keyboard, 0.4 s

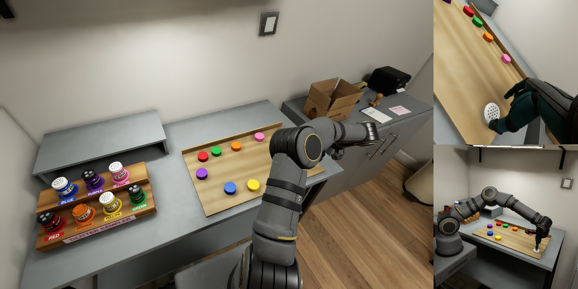R 369 585 519, 0 100 0, -55 0 84, 33, tips 13 8 104, 12 70 105, 5 37 63. Base. Camera 1485, 0 71 70, 100 0 0

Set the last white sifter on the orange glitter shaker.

> d1 f24 s1
